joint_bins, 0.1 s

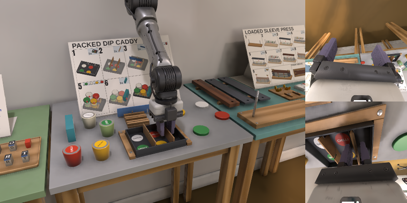R joints -31 10 -15 88 1 -56 -2, 119 -217 831, 0 0 -100, -34 94 0, 24. L joints 17 22 -36 97 28 -97 36, 440 179 1056, 0 0 -100, 0 -100 0, 94. Torso joints 687. Base. Camera 760 -262 1231, -91 1 -42, 1 100 -1

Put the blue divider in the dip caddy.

127 128 128 130 128 127 128 64 128 128 128 128 128 128 128 255 128 128 128 128
